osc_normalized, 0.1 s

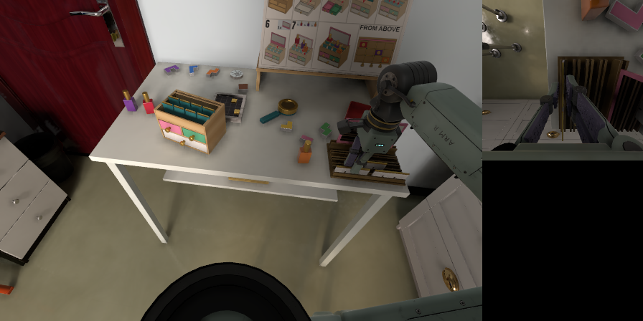R 568 -371 55, 0 0 -100, 95 -30 0, 12. Base. Camera 232 -12 542, 63 -10 -77, -16 -99 0

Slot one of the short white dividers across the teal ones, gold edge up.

[-0.001, 0.000, -0.003, 0.000, 0.000, 0.000, 1.00, 0.000, 0.000, 0.000]
